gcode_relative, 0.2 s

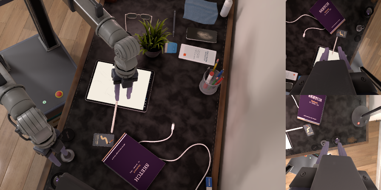R 795 -83 258, 22 2 -98, 51 -86 9, 30. L 717 204 258, 14 -17 -97, -33 -94 12, 30. Camera 1117 -27 1274, -33 26 -91, 55 83 4

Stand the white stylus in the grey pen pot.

T1 G91 G1 X-1.7 Y21.1 Z2.7 A-1.4 B-2.9 C7.0 S29.6
T2 G91 G1 X-17.1 Y5.6 Z2.7 A-1.5 B-2.9 C-4.2 S30.0
